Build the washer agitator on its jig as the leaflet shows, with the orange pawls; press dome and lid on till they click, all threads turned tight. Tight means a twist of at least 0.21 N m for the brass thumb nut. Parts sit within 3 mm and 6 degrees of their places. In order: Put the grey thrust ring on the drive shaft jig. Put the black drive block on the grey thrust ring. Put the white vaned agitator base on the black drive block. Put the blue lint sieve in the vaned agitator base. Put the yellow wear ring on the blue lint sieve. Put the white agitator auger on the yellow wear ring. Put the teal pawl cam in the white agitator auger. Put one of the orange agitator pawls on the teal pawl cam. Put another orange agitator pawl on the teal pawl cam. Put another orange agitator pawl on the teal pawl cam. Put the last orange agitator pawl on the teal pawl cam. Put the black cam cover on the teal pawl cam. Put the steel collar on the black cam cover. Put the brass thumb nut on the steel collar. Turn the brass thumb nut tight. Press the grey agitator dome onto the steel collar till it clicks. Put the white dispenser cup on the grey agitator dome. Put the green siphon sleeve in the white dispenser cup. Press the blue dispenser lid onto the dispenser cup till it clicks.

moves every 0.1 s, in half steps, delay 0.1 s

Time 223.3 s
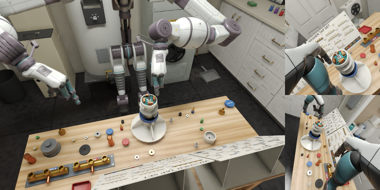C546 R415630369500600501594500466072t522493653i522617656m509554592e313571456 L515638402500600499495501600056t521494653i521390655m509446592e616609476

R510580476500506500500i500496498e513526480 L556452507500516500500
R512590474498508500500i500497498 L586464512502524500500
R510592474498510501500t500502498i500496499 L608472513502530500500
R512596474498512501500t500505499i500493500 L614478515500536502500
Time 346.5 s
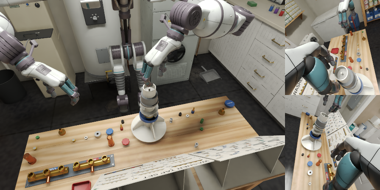C546 R414628371501600500595500468084t521506653i533610655m509610654e312556456 L516614385500600502571499571046t521475653i533409655m509409655e623590472

L607532515500488500500t500492500i500505500m500505500e552488593
L602542514500486500500t500498500i500505500m500504500e546488591
L598548513500484500500t500497500m500502500e538490589
L595556515500484500500t500496499i500504499m500504499
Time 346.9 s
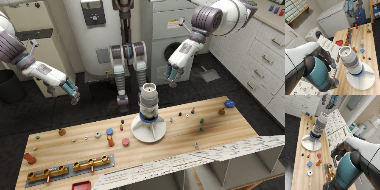C546 R415627371500600500595500468084t521506653i533610655m509610654e312556456 L539621388499600501563500577030t522467653i533417655m509417655e633588491

L593556514500484500500t499500500i500501500m500501500
L589564513500482500500t500499500i500501500m500501500
L586570512499482498500t501493498i500504499m500504499
L580576511499482498500t500499500i500501500m500501500
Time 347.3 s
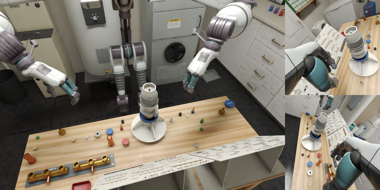C546 R415627371500600500595500468084t521506653i533610655m509610654e312556456 L558634391499600501553500585026t521466653i533419655m509419654e637587507

L574580509500482500500i500499500m500499500
L568588510500484500500i500497501
L559592510498484500500
L552598508499484498500e500510525
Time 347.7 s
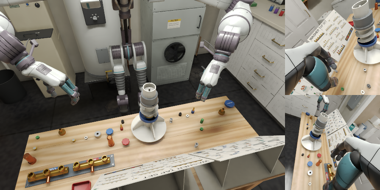C546 R414627371500600500595500468084t521506653i533610655m509610654e312556456 L574652393499600501542500591025t521464653i533419655m509419654e638588517

L544602506499486498500t500501500
L532604504498488500500
L522606503500488500500
L514598503500490498500
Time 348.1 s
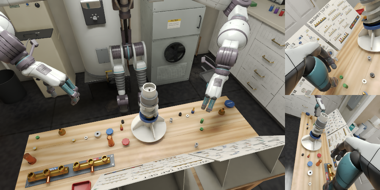C546 R415627371500600500595500468084t521506653i533610655m509610654e312556456 L582671394499600500534500594026t521465653i533419655m509419654e638591519

L506584501499494498500
L500562500
L498544500
L500522500
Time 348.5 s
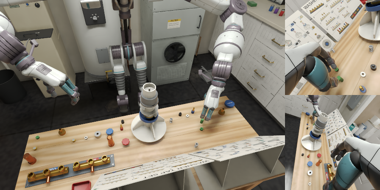C546 R415627371500600500595500468084t521506653i533610655m509610654e312556456 L584690395499600500529500596026t521465653i533419655m509419654e635600518

hold
L498500500
hold
L500502500
L502510499
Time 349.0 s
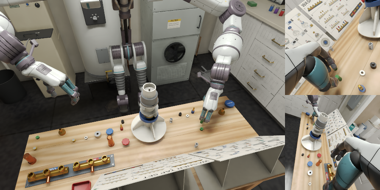C546 R415627371500600500595500468084t521506653i533610655m509610654e312556456 L584692395500600500529500596026t521465653i533419655m509419654e634600518

L504522499500498500500
L504528499
L502530499
L500528500
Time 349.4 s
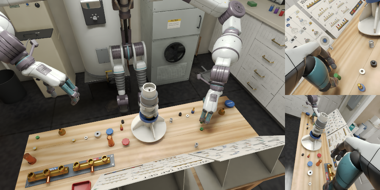C546 R415627371500600500595500468084t521506653i533610655m509610654e312556456 L585696394500600500528500596026t521465653i533419655m509419654e633603518

L500526502e497504495
L500516500
hold
hold
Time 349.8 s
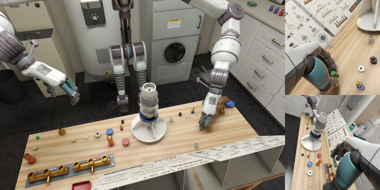C546 R415627371500600500595500468084t521506653i533610655m509610654e312556456 L585700394500600500528500596026t521465653i533419655m509419654e633603517

Lt500499500i500502500m500501500
Lt500496500i500506500m500504500
hold
Lt500496500i500506500m500505500
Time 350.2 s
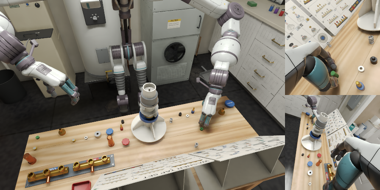C546 R415627371500600500595500468084t521506653i533610655m509610654e312556456 L585701394500600500528500596021t521463653i534422655m509421654e633603517

Lt500497500i500506499m500505500
Lt500497500i500506500m500505500
Lt500497500i500505500m500505500
Lt500496500i500505500m500505500
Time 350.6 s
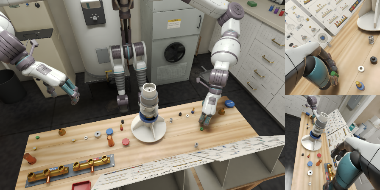C546 R415627371500600500595500468084t521506653i533610655m509610654e312556456 L585701394500600500528500596011t522460653i534429655m509427654e633604517

Lt500496500i500506500m500505500
Lt500501500i500501500m500505500
Lt500497499i499502499m500501499
Lt501492498i499503498m500502498
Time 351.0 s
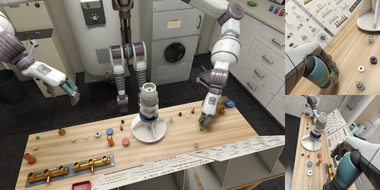C546 R415627371500600500595500468084t521506653i533610655m509610654e312556456 L585701394500600500528500596008t521460654i534432655m509431655e633603517

Lt501490497
Lt501492498
Li499505499m500503499
hold
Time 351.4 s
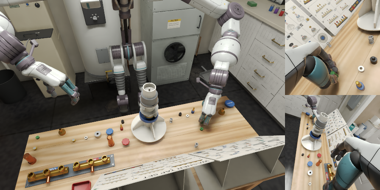C546 R415627371500600500595500468084t521506653i533610655m509610654e312556456 L585701394500600500528500596006t522457653i534432655m509430654e633603517

hold
hold
L500486500
L500472500
